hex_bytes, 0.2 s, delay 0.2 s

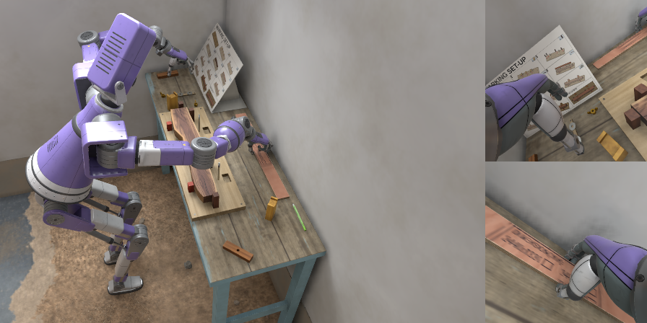R 164 1312 1346, 0 100 0, 94 0 33, 53, tips 16 24 123, 23 93 127, 6 91 125, -10 40 64. L -218 1135 1682, 1 100 0, -95 1 -32, 93, tips 15 7 124, 23 -101 126, 7 -101 126, -10 -41 66. Base. Camera 2107, 5 72 70, 100 -7 0

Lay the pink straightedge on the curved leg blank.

8027FE662800800800A1D8038457E38067A87D87F47A97E78008007F4800800800800800800083800800800800800800800800800800800800800800800
